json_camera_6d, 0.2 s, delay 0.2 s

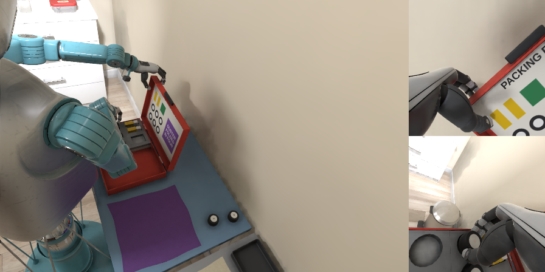R -428 -56 1240, -16 67 72, 21 -69 69, 36, tips 15 21 124, 21 71 125, 4 72 125. L -218 -231 1170, 12 57 82, -88 44 -18, 50, tips 15 -14 124, 21 -79 125, 4 -80 125. Base. Camera 986, 16 -68 -72
{"right": {"position": [-0.428, -0.056, 1.240], "rotation": [-0.964, -0.263, 0.032, 0.211, -0.690, 0.693], "gripper": 0.036, "thumb": [0.015, 0.021, 0.124], "index": [0.021, 0.071, 0.125], "middle": [0.004, 0.072, 0.125]}, "left": {"position": [-0.218, -0.231, 1.170], "rotation": [0.459, 0.697, -0.551, -0.880, 0.440, -0.177], "gripper": 0.050, "thumb": [0.015, -0.014, 0.124], "index": [0.021, -0.079, 0.125], "middle": [0.004, -0.080, 0.125]}, "base": [0.000, 0.000, 0.000]}

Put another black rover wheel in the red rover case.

{"right": {"position": [-0.430, -0.046, 1.250], "rotation": [-0.964, -0.263, 0.033, 0.211, -0.689, 0.693], "gripper": 0.020, "thumb": [0.016, 0.030, 0.122], "index": [0.020, 0.065, 0.124], "middle": [0.004, 0.069, 0.125]}, "left": {"position": [-0.218, -0.231, 1.170], "rotation": [0.459, 0.697, -0.551, -0.880, 0.440, -0.177], "gripper": 0.051, "thumb": [0.014, -0.015, 0.124], "index": [0.021, -0.079, 0.125], "middle": [0.004, -0.079, 0.125]}, "base": [0.000, 0.000, 0.000]}
